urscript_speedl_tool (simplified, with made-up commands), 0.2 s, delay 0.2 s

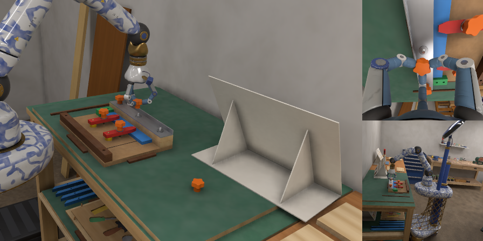R -122 482 1249, 1 100 1, -100 1 -3, 29, tips 0 -23 131, 19 11 131, -19 11 132. Base. Camera 593, 3 39 92, 100 -8 0

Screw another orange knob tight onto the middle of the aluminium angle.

speedl(in_tool([0.000, 0.001, 0.002, 0.01, 0.00, -0.02]), a=5)
rq_move(230)
set_thumb([0.000, 0.000, 0.000])
set_index([0.000, 0.000, 0.000])
set_middle([0.000, 0.000, 0.000])
set_base([0.000, 0.000, 0.00])
